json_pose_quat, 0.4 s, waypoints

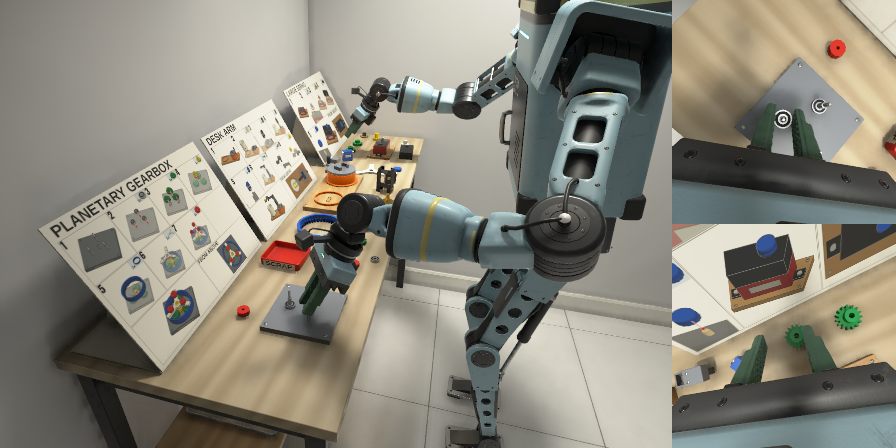R 599 -472 86, 53 -13 -84, -25 -97 0, 45. L 447 505 55, 42 26 -87, 51 -86 0, 21. Base. Camera 234 1082 576, 23 -84 -49, -96 -27 0
{"right": {"position": [0.599, -0.472, 0.086], "rotation": [0.035, 0.951, -0.119, 0.283], "gripper": 0.045}, "left": {"position": [0.447, 0.505, 0.055], "rotation": [0.070, -0.933, -0.254, -0.246], "gripper": 0.021}, "base": [0.000, 0.000, 0.000]}

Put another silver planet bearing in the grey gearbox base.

{"right": {"position": [0.599, -0.471, 0.086]}, "left": {"position": [0.447, 0.504, 0.049], "rotation": [0.070, -0.934, -0.254, -0.242], "gripper": 0.009}}
